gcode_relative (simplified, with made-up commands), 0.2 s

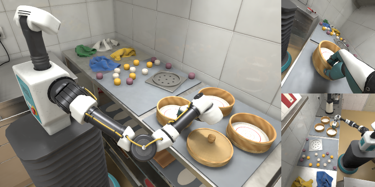R 435 -445 75, 4 24 -97, 36 90 24, 2, tips 15 36 124, 21 55 125, 4 51 125, -13 50 122, -28 53 109. Base. Camera -227 -793 759, 59 57 -58, 70 -71 1

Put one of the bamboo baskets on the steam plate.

G91 G1 X-0.1 Y0.2 Z1.5 A0.0 B0.0 C0.0 S0.0
M100 (thumb) 1.4 8.5 -5.0
M100 (index) -0.4 -5.9 -2.5
M100 (middle) 0.1 -1.6 -1.0
M100 (ring) 0.9 -4.3 -2.1
